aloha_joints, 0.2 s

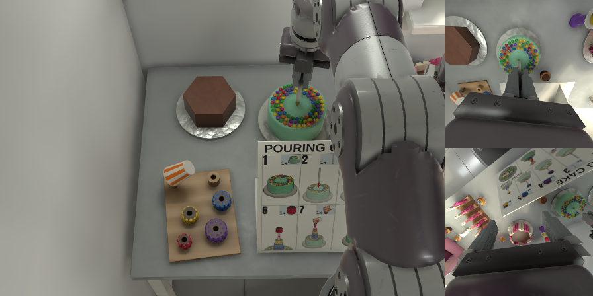R joints -20 15 27 118 0 20 54, 340 -87 306, 0 0 -100, 55 83 0, 94. L joints -13 67 18 53 0 43 166, 564 72 166, 0 0 -100, -45 -89 0, 9. Torso joints 783. Base. Camera -1 359 1004, 47 -10 -87, -26 -97 -3
[-0.228, 1.170, 0.311, 0.918, 0.003, 0.742, 2.904, 0.09, -0.352, 0.258, 0.474, 2.063, -0.001, 0.350, 0.936, 1.00, 0.783, 0.000, 0.000, 0.000]

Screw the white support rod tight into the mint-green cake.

[-0.229, 1.187, 0.309, 0.907, 0.004, 0.739, 2.905, 0.09, -0.352, 0.258, 0.474, 2.062, 0.000, 0.350, 0.935, 1.00, 0.783, 0.000, 0.000, 0.000]
